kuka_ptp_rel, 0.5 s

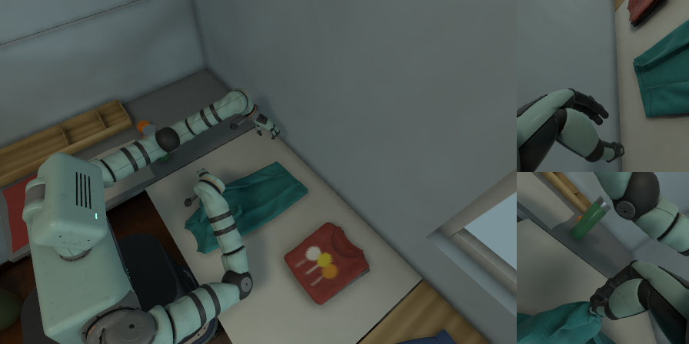R joints 71 13 -42 103 83 -92 31, 444 144 121, 4 14 -99, 21 97 15, 0, tips 13 31 106, 18 41 105, 5 40 106. L joints 84 34 -21 48 84 -89 -12, 750 201 151, 15 13 -98, -65 76 0, 40, tips 13 -13 105, 18 -66 105, 4 -65 105. Torso joints 153. Base. Camera 347 -417 980, 28 49 -83, 84 -54 -3

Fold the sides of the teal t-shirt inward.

R: PTP_REL {A1 2.87, A2 0.00, A3 -4.95, A4 3.21, A5 -10.07, A6 0.65, A7 17.69}
R: GRIP(0.5)
L: PTP_REL {A1 0.08, A2 0.02, A3 0.00, A4 0.01, A5 0.03, A6 -0.08, A7 0.06}
